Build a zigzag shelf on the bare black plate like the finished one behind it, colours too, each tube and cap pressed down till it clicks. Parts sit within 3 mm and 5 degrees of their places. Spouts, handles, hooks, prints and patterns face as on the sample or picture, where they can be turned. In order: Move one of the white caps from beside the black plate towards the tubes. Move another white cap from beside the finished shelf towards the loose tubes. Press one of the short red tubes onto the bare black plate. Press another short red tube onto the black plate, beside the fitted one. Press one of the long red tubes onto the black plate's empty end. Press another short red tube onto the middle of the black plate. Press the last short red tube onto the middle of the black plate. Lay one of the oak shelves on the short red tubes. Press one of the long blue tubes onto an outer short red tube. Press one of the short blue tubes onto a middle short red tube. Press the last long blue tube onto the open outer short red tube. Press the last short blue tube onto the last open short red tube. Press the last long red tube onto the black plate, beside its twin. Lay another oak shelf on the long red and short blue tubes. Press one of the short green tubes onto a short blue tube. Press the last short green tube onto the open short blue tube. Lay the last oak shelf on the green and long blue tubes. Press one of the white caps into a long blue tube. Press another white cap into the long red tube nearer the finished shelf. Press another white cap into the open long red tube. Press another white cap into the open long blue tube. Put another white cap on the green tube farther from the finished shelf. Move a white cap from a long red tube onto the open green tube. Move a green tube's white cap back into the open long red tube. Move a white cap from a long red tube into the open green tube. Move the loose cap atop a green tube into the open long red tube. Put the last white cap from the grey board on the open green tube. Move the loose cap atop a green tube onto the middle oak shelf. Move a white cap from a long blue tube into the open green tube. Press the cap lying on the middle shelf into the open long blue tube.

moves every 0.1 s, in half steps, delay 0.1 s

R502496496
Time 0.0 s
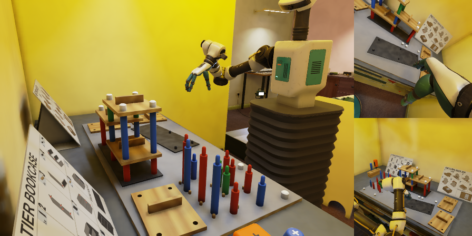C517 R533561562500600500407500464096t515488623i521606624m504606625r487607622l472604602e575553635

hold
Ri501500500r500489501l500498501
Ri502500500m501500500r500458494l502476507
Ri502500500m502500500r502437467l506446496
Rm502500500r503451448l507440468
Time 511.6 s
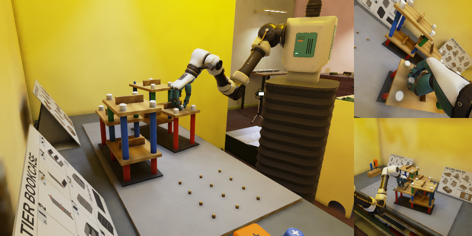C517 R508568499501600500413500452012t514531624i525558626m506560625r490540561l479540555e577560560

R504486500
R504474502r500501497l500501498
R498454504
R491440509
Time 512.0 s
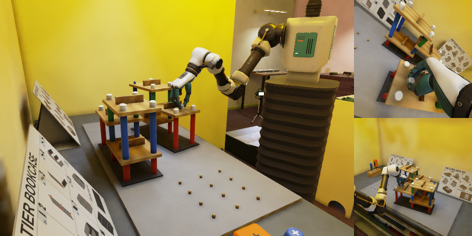C517 R508566499501600500413500452012t514531624i524558626m507560625r490540558l479540553e577559559

R472428524t504518494r499501499l500501499
R454426541502502501500
R439430556
R432438561i497489496r500502499l500500499
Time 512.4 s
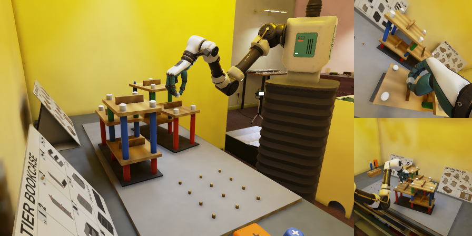C517 R502552504500600500412500452012t515531624i524558626m507560625r490541557l478542552e567552561

R428442564500500500500
R427450566t503519494i498488496
R426458567t503521493i498487495m499491496
R424464568500500500500t504522492i497486495m499490496
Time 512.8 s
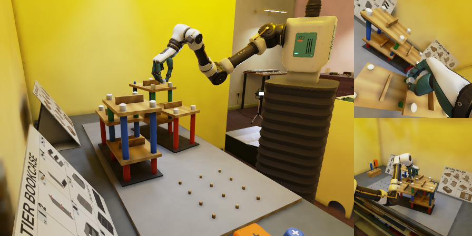C517 R486541517501600501412501452013t515531624i524558626m506560625r490543556l478542551e555539572

R422474572t504524491i497486494m499489495
R421484574499500502500
R421498574m500490496
R425510574497500501500
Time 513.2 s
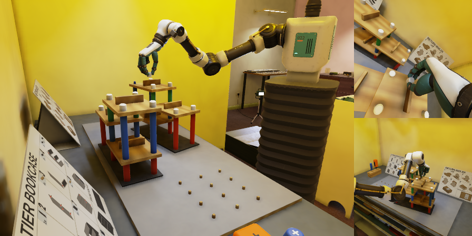C517 R468536532501600501412502452012t515532624i525558625m506559624r490543556l478542551e548528579

R435522568496500503500
R448526556496500503500
R465522540496500503500
R481510524
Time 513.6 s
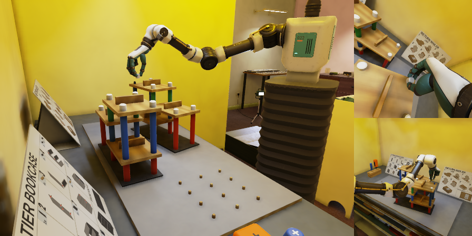C517 R453541546501600498412500452012t515532624i525557625m506560625r490543556l478542551e545521580

R494502511
hold
hold
R504496500
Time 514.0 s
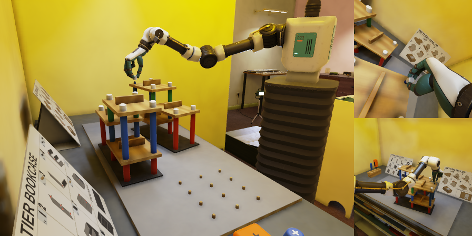C517 R450543549501600497412499452012t515532624i525557625m506560625r490543556l478542551e545520580

hold
hold
hold
R504500497506500501500
R503504495511500501500
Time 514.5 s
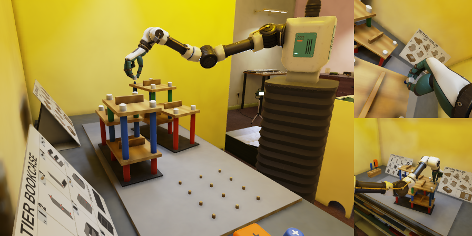C517 R450543549500600498412499452012t515532624i525557625m506560625r490543556l478542551e545520580

R505508496509500500500
R505512498
R506514501
R505512503i496485494
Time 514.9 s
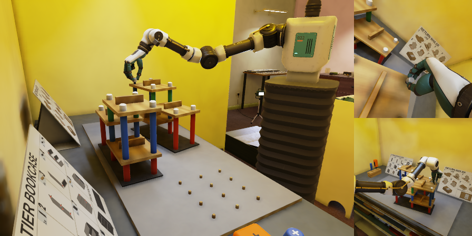C517 R450546549500600503412502452012t515532624i525557625m506560625r490543556l478542551e545520577

R504504502
hold
hold
hold
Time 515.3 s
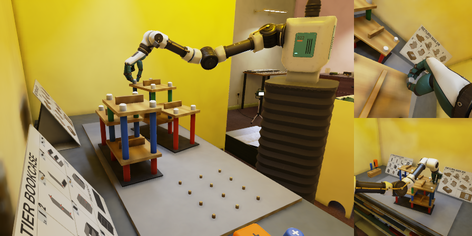C517 R450547549500600503412502452012t515532624i525558625m506560625r490543556l478542551e545521577

hold
hold
R506496501
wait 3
R506496501t502513496i498492497m500495497
R506498501t501500500i500499500m500499500
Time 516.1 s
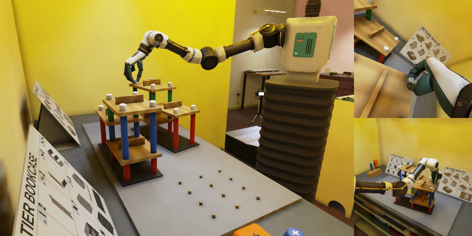C517 R450547549500600503412502452012t515532624i525558625m506560625r490543556l478542551e545521578

Rt500498500i500502500m500502500
R504494500t500496500i500504500m500504500
R505486503497500501500t500496500i500508500m500506500r500499502l500499501
R504476505495500502500t500501500i499499499m500496500r500497510l501497509
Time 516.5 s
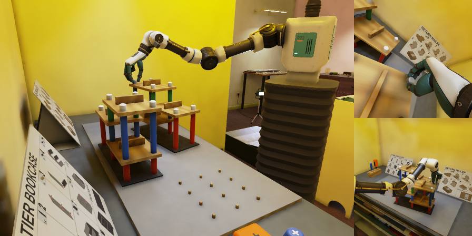C517 R450547549500600503412502452017t515528624i525560626m506562625r490543556l478542551e545522578

R506478505t500502500i499499499m500496500
R510484503t500501500i499499500m500495500r500499507
Rm500495500
hold
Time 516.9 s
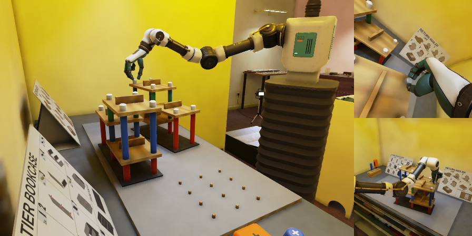C517 R450544549500600500412500452017t515528624i524561625m506560625r490540565l479539559e545521580

Rm500495500
R504498502m500495500
R504502502m500495500
R504508500t500508499i499496499m500498499
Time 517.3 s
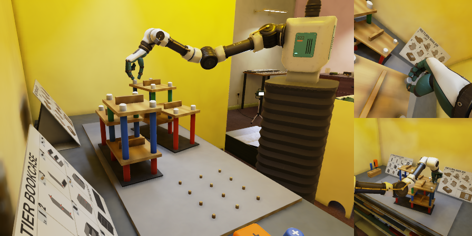C517 R450544549500600500412500452015t515528624i524563626m506553625r490540566l479539560e545521580

R506518501t502521494i498489497m499494496r500500497l500501498
R506526501t503531487i498484494m499490493l501500497
R504528500t503526488i498486495m499492496r500500497l501501497
R504532500499500497500t502519491i498488495m500495498r500500497l501501497
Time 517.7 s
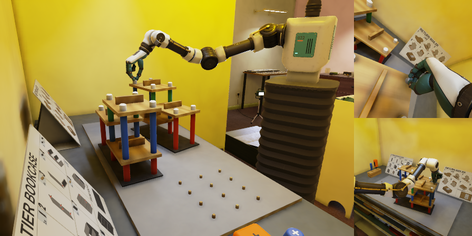C517 R451546549499600500412499452000t516540622i523558624m506546620r490540564l479539558e546522581

R503532499t501513495i498490496m499498500r500500497
Rt501512496m499500501r500500497l500500498
Rt501513495m499499500l500500498
R503528499
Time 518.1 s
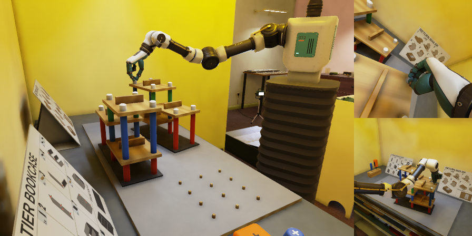C517 R451546550498600499412498452000t516541621i524558624m506544619r490540560l479540555e546522581

R503516499t500507497i499494498m500505502r500500501l500500501
R503500499t499495502i500502500m501515505r500501503l500500503
R499492497t499487503i500507501m501517505r500499504l500499503
R500488496t498485503i500507501m501519505l500500502
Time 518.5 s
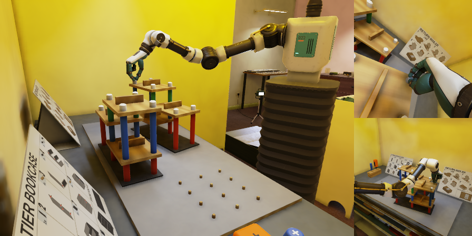C517 R451546550499600499412499452000t517541621i524560625m505547620r490540561l479540555e546522581

R503490495t499488502i500506501m501520505r500499503l500500502
R506492497t500496501i500502500m500515503
Rm500503501l500500502
R506496501t500501500m500497500r500501501
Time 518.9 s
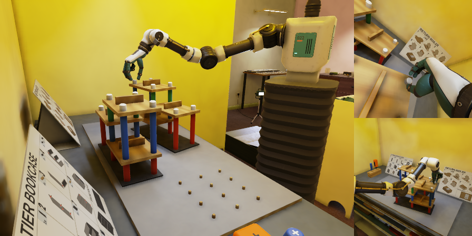C517 R450545549500600500412500452027t515526624i524567626m507570626r490539565l478540558e545521579

R504504502
R504508502m500498499l501499501
R504506500
hold
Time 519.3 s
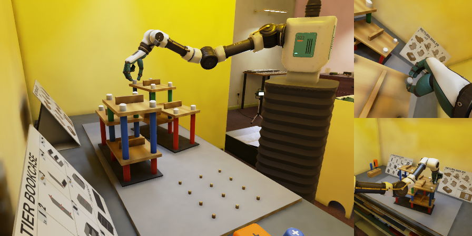C517 R450546549500600500412500452024t515527624i524567625m506567626r490540566l479539559e545521580

hold
hold
R506502501
R504510500t500505500i500495500m500496500
R504508502
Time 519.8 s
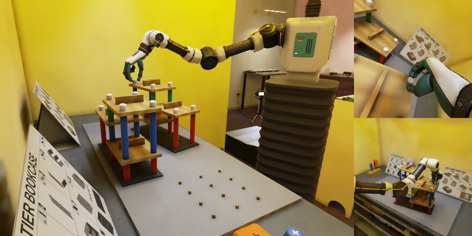C517 R450547549500600500412500452024t515527624i524567625m506567625r490540566l479539560e546522580

R504502500t500505500i500495500m500496500
Rt500505500i500495500m500496500
Rt500499500m500495500
Rt501507498i499497499m500498499
